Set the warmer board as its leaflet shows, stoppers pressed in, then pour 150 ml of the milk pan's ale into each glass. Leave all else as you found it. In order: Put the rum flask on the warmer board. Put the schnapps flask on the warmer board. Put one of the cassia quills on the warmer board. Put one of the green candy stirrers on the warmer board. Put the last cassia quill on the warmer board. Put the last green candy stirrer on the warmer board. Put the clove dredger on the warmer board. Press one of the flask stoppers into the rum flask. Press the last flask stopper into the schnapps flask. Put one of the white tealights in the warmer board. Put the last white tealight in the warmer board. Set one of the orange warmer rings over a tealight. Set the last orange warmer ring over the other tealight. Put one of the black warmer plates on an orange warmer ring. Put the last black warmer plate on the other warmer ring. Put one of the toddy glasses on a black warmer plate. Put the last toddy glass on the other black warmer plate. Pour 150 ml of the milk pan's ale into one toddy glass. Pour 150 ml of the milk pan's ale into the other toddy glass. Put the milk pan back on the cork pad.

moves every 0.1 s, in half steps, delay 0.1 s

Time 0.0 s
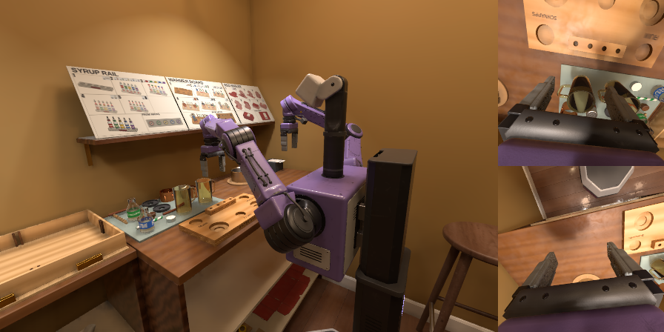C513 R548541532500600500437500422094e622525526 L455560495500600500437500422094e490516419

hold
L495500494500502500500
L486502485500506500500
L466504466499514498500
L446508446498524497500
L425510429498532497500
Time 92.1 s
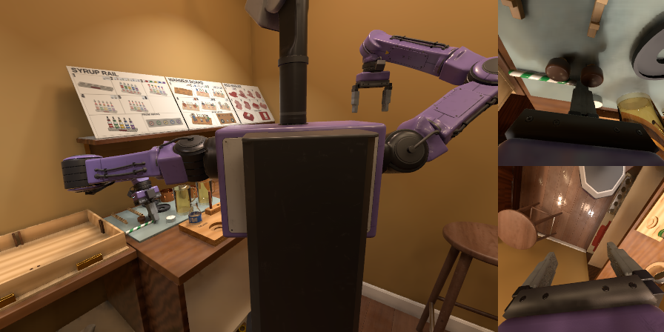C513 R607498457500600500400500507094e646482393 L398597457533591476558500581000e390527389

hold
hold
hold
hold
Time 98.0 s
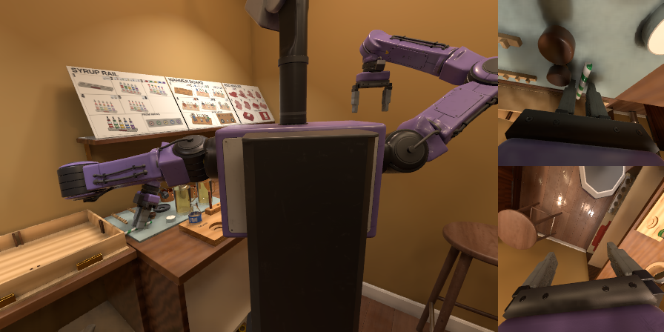C513 R607498457500600500400500507094e646482393 L386596444471587459581500442022e391531385

hold
L500500500
hold
hold
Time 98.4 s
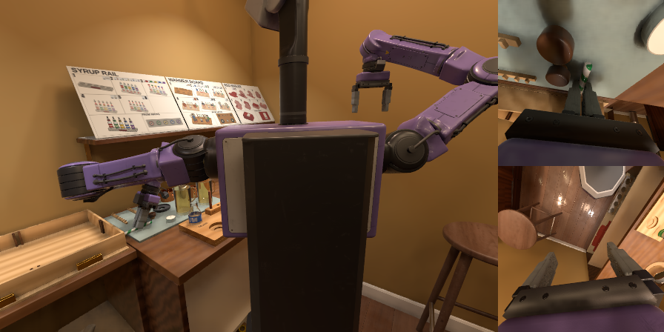C513 R607498457500600500400500507094e646482393 L386596444471587459581500442010e391531385

hold
L500496500504496498500
L504490501508492496500
L513478503513482493500
L522470507519474489500
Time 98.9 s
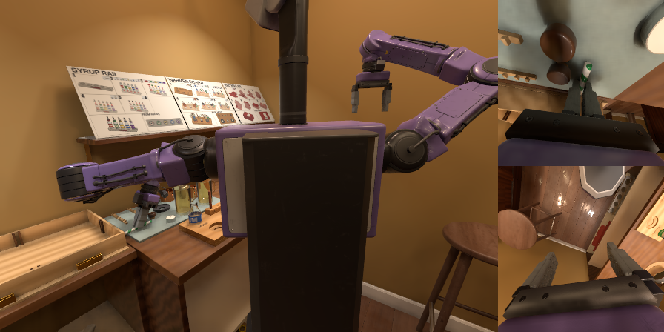C513 R607498457500600500400500507094e646482393 L386596444473588461583500444010e391531384

L534462512523466487500
L543458516525462487500
L550456521527460488500
L554454522526460490500
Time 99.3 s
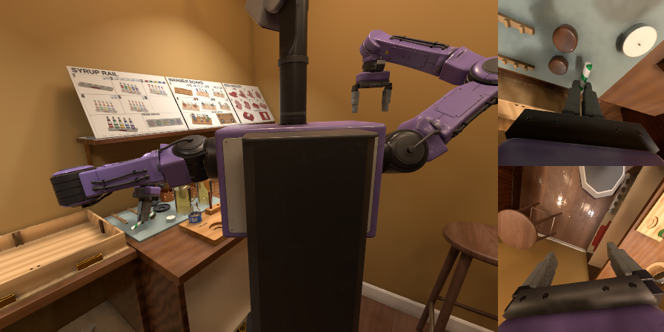C513 R607498457500600500400500507094e646482393 L392589446487594469592500461010e391533380

L557452524526460493500
L559452526525460494500
L562452528525458494500
L563454529524458496500
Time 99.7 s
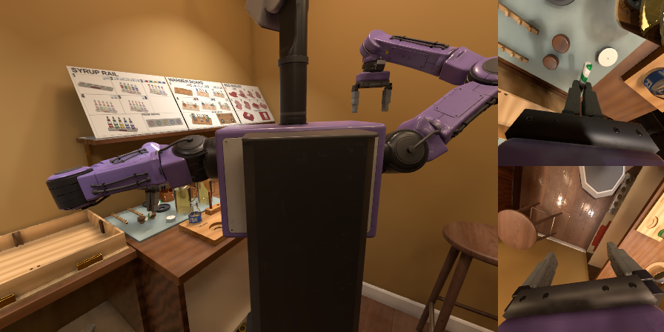C513 R607498457500600500400500507094e646482393 L402581450496598482599501484010e392533377

L564454532524456499500
L564456535526456500500
L566458536524456501500
L566460539523458503500
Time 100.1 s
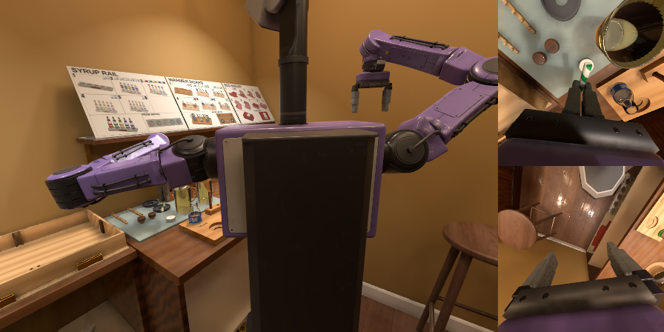C513 R607498457500600500400500507094e645482393 L412574456500600497600501510010e392532377

L566466542523458506500
L567470545523458506500
L568478546525458507500
L569482549524458509500
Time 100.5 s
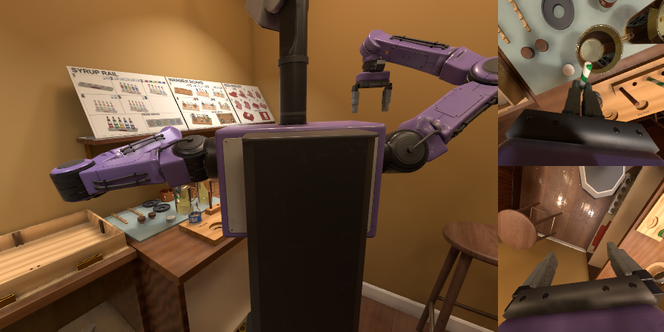C513 R607498457500600500400500507094e646482393 L424568463496599509594501534010e391530382

L569488549524458511500
L569494549525460514500
L567500547525460514500
L567504545525462517500
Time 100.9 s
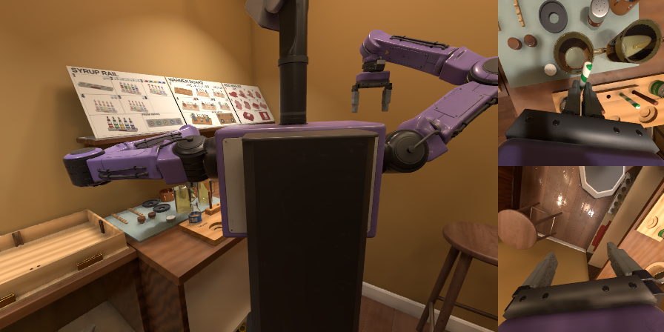C513 R607498457500600500400500507094e646482393 L435566471485597521583501556010e390524393

L567508537525462520500
L568512530526464523500
L566516519526468525500
L565518511526470528500
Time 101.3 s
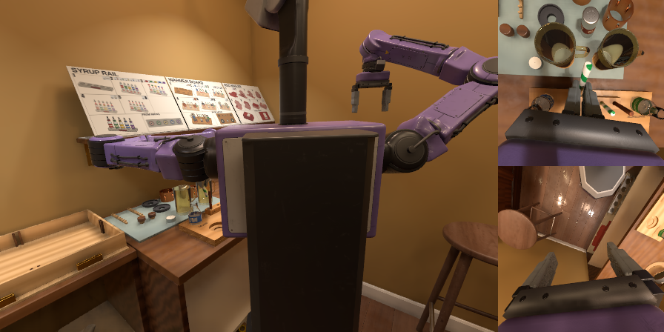C513 R607497457500600500400500507094e646482393 L446568477468590529569501573010e393516412

L560520498528474532500
L555522488527478534500
L548522481527482537500
L542520479526486538500e623444606
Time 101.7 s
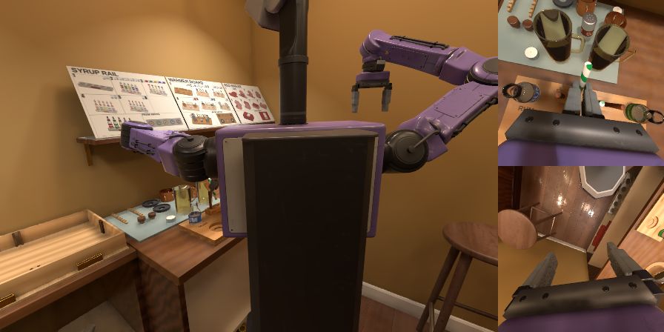C513 R607498457500600500400500507094e646482393 L457571476447577536557501582010e405508433

L525518484526490538500
L513514490524492537500
L502508497519494530500
L498502499514496521500
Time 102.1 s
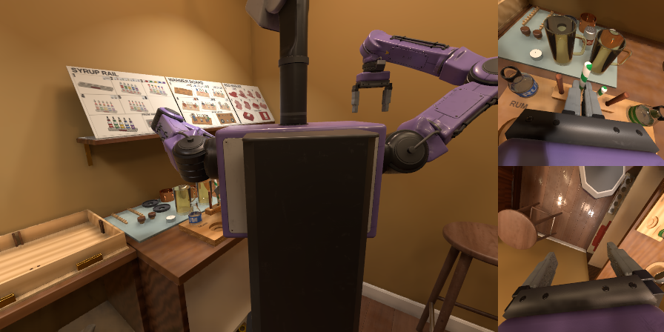C513 R608498457500600500400500507094e645482393 L461574474430557543552500585010e426499449

hold
hold
hold
L500500500499500502500
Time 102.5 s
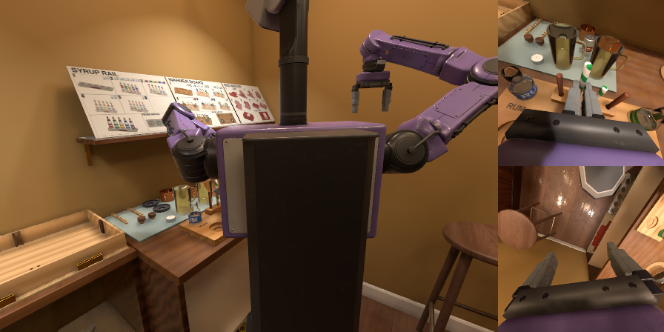C513 R607498457500600500400500507094e645482393 L461574474426550544551500586010e435495452

hold
hold
hold
L500502500
L500504500
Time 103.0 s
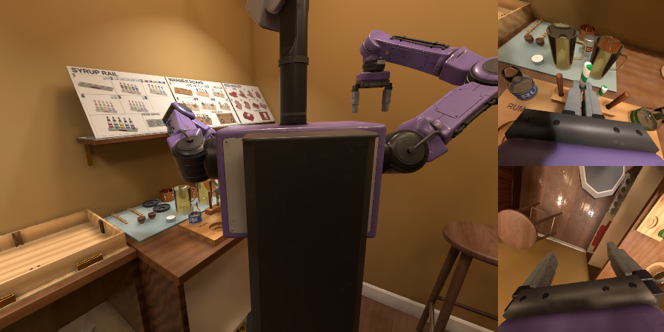C513 R608498457500600500400500507094e645482393 L461574474425550544551500586010e435495452

L500506500e510496503
L500510500499500502500e512492504
L500512500e516496505
L500514500
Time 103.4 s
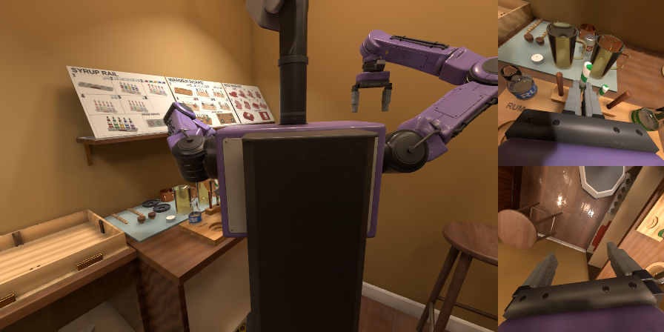C513 R607497457500600500400500507094e646482393 L461575474425550544551501586010e437495453

L500514500
L498514499
L498514499
L500514500
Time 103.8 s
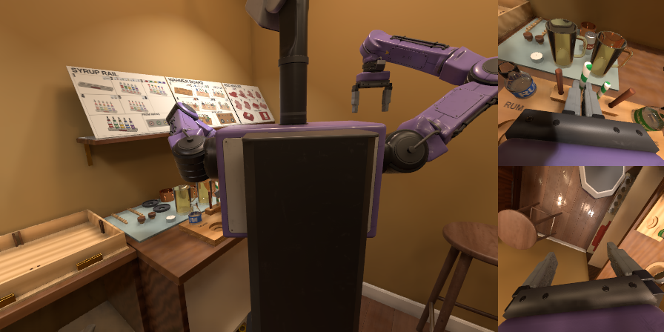C513 R607498457500600500400500507094e646482393 L461578474425550544551501586010e438496454

L501514498
L501514498
L500514500
L500514500
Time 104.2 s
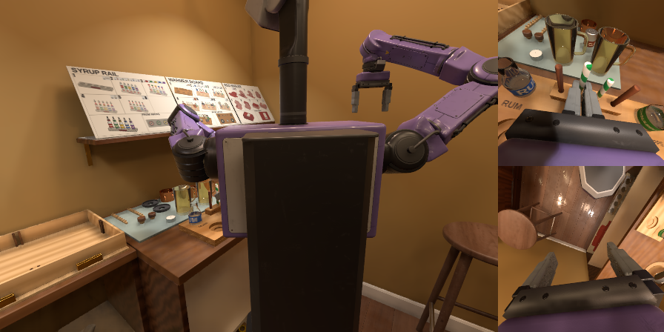C513 R608498457500600500400500507094e646482393 L461580474425550544551501586010e439497455

L500514500
L500514500
L500514500
L500516500
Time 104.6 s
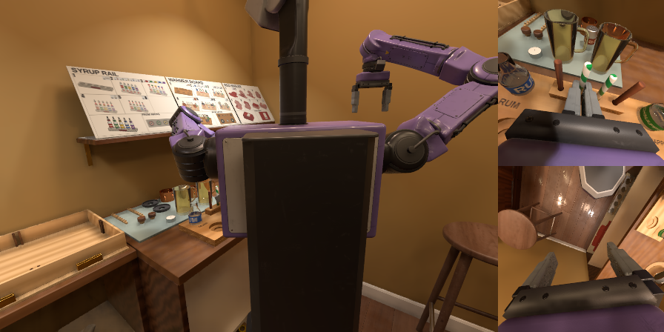C513 R607498457500600500400500507094e646482393 L461583474425550544551501586010e440499455

L500512500
L500508500
hold
hold
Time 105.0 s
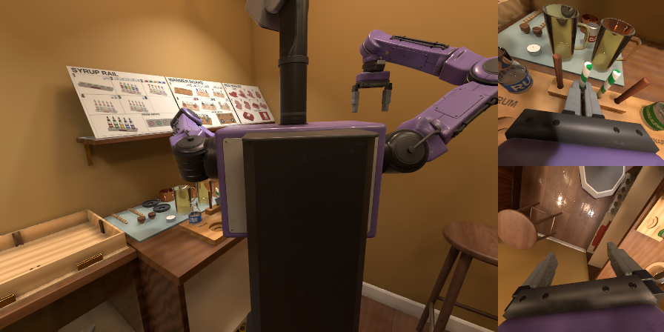C513 R607498457500600500400500507094e646482393 L461585474425550544551501586010e440500456

hold
hold
L500500500498500499511
hold
hold
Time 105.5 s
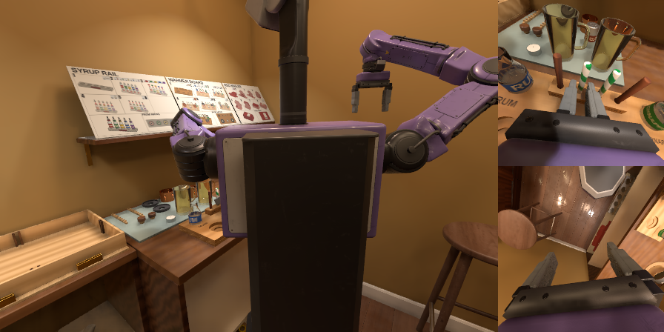C513 R608498457500600500400500507094e646482393 L461585474425550544551501586021e441500456

hold
L502494497500500497500
L512484491499500494500e489492494
L520468488494498488500
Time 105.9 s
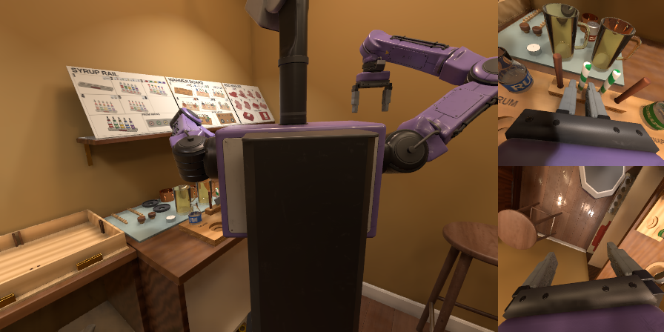C513 R607498457500600500400500507094e646482393 L461584474426551543551501586021e440500456

L528452484489496481500
L521438486487496475500
L507426495483494469500e409478444
L481422511482492465509e378498425
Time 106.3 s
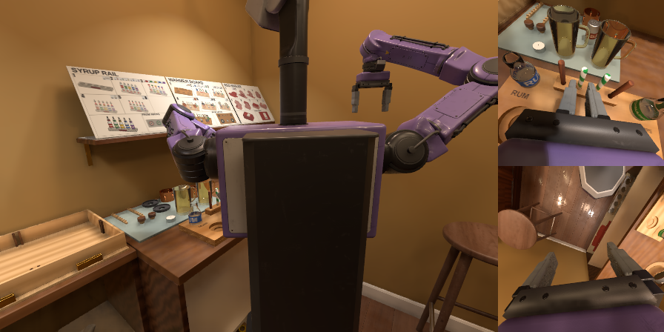C513 R608498457500600500400500507094e645482393 L465576472431561539550501587021e435496452

L455426528480490464500e365520410
L431438545483490464516e371542402
L413452559484490465500e387556401
L401466568486490466510e411558410
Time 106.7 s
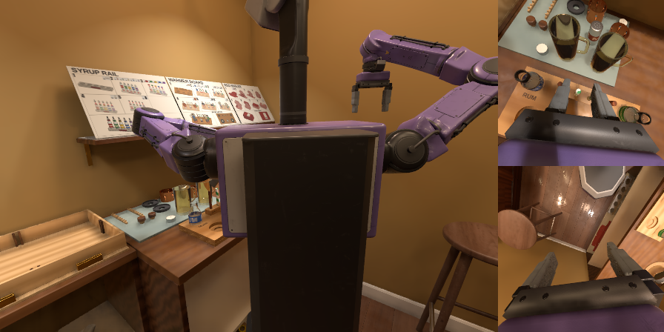C513 R607498457500600500400500507094e646482393 L458564476445578528545500589041e413498439

L395480573486488469500e432554424
L391494575488488470505e455550444
L390506576488488473500
L391520575490490474500
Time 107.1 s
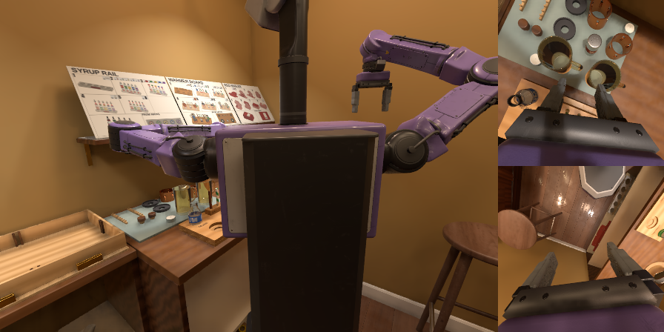C513 R607497457500600500400500507094e646482393 L441561489459590517539500592056e400507425

L395536573491490475500
L403552566493490477500
L414566557494490478500
L431568545495492481500
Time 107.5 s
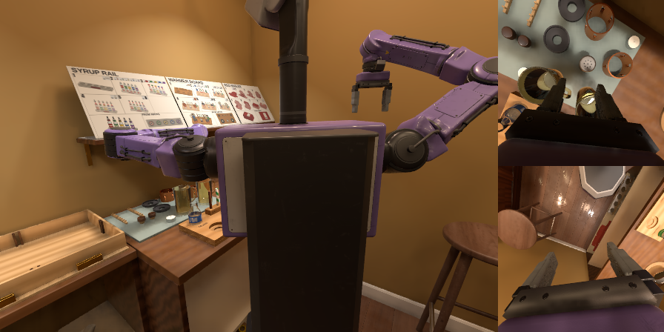C513 R607498457500600500400500507094e646482393 L423567501472596509533501594056e398512422

L454558530498496486500
L474540517499498492500
L489522507
hold
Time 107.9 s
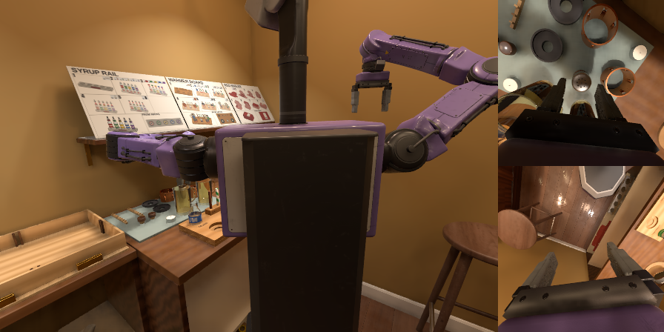C513 R607498457500600500400500507094e646482393 L415576506480598506530500595056e398514423

hold
hold
hold
L499514502
L496530502
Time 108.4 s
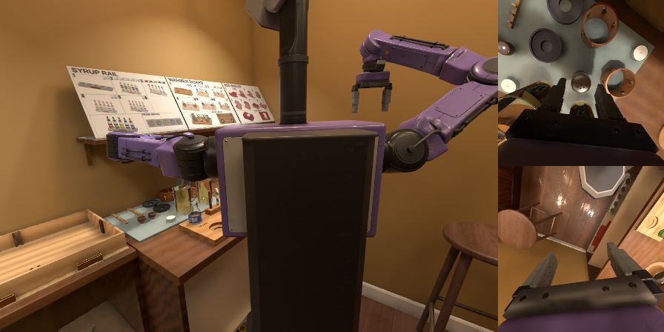C513 R607498457500600500400500507094e646482393 L415577506480598506530500595056e398514424

L493552502
L492564501
L493560502
L494546501
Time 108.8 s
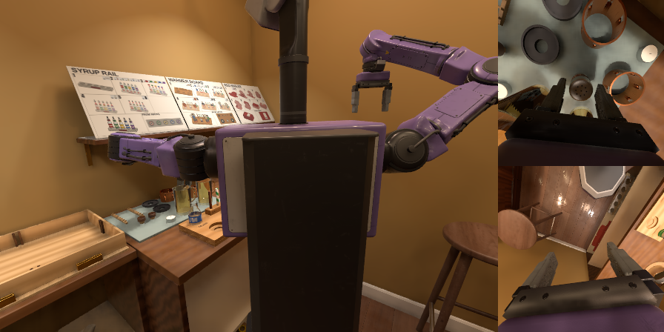C513 R607498457500600500400500507094e646481393 L414586506480598506530500595056e399516425

L497526500
L500512500
hold
L500500500500500500473
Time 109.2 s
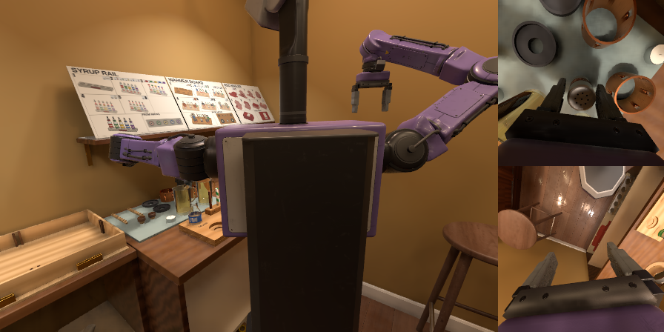C513 R607498457500600500400500507094e646481393 L414590506480598506530500595056e399517425

hold
hold
hold
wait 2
L501486498
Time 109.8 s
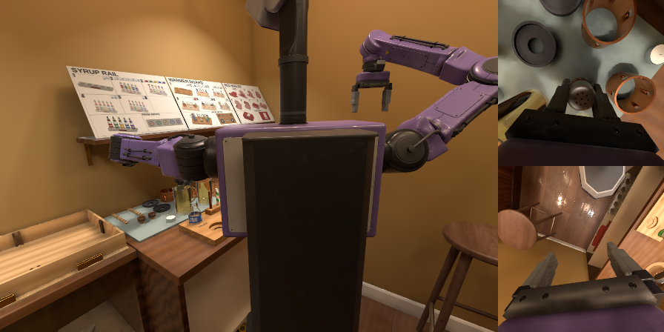C513 R607498457500600500400500507094e646482393 L414590506480598506530500595042e399517425

L504470495500498500500e495502491
L510438487
L517414478500496500500
L527392468500494500500
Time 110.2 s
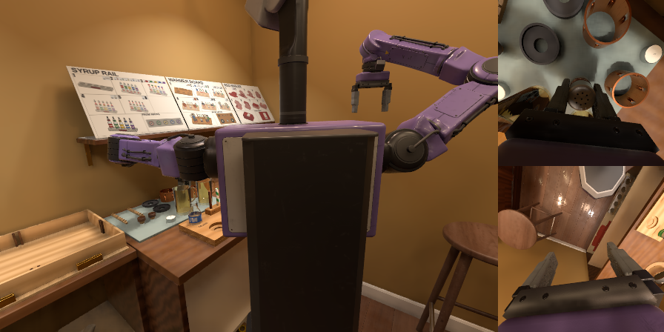C513 R607498457500600500400500507094e646482393 L414584505480598506530500596042e398517424

L539384460500494500500
L551386451500492500500
L564396444497492500500
L579416438497492500500
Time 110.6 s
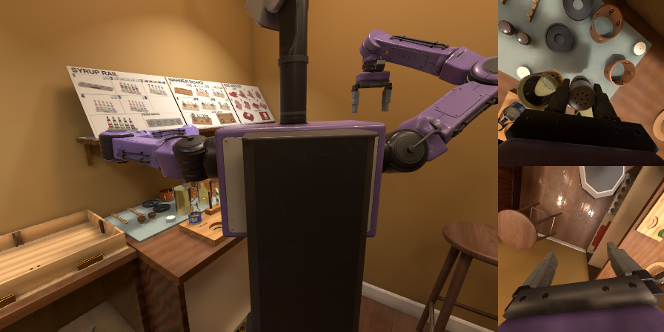C513 R607498457500600500400500507094e646481393 L421565498480598507526499597042e396513419

L593434433497492500500
L605456430497492500500
L612472428497492500500
L616490426498492499500e514480521
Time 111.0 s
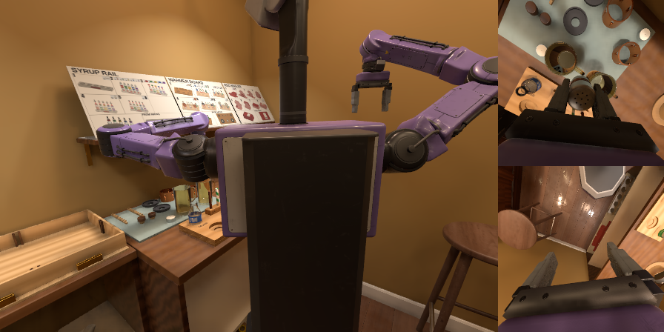C513 R607498457500600500400500507094e646481393 L437555487479598505521499598042e396509418

L616502426498492499500
L615518428498490499500
L614530432498490499500
L611548437498490499500
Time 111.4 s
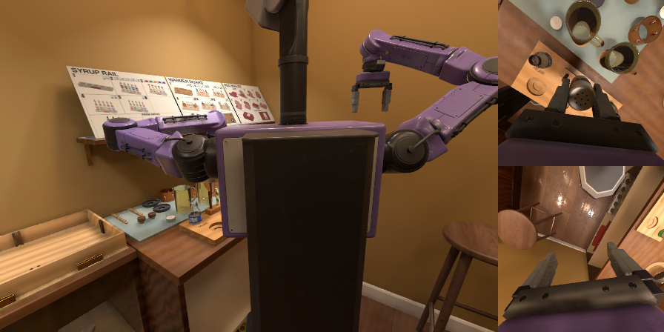C513 R607497457500600500400500507094e645482393 L456555475479598504517500599042e399505422

L606564443498488499500
L598582450500488500500e548498568
L589594458498490499500
L577600466500490497500
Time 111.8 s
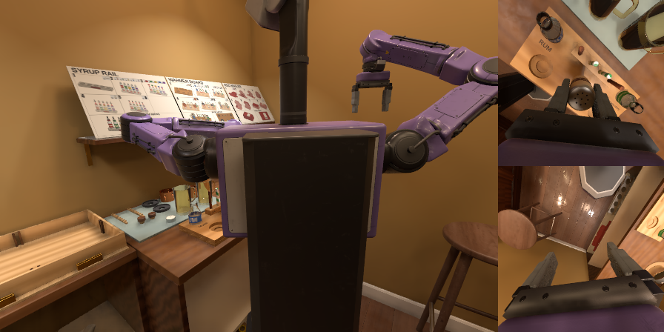C513 R608498457500600500400500507094e645482393 L473566466478598502510500599042e407501432

L564600474500492497500
L543584481501494498500
L527562488501496498500
L513536493
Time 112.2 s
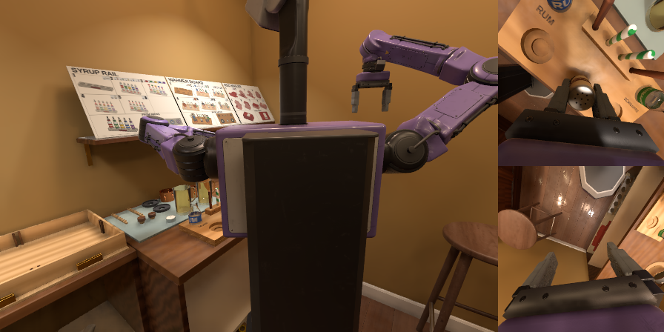C513 R608498457500600500400500507094e645482393 L483582462478598501506500600042e415505443

Le501516506
hold
hold
L500500500
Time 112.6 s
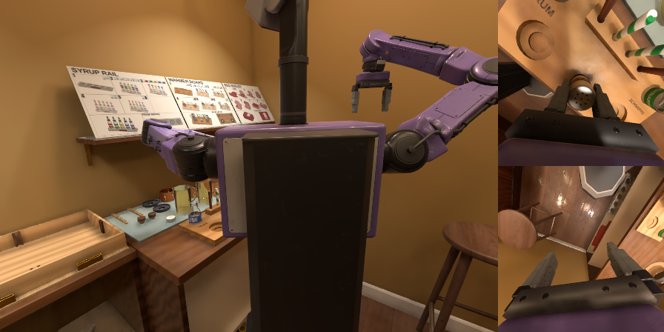C513 R607497457500600500400500507094e645482393 L484585461479598501505500600042e417507445

hold
L500500500
L500504500
L500506500
L500510500
L500510500
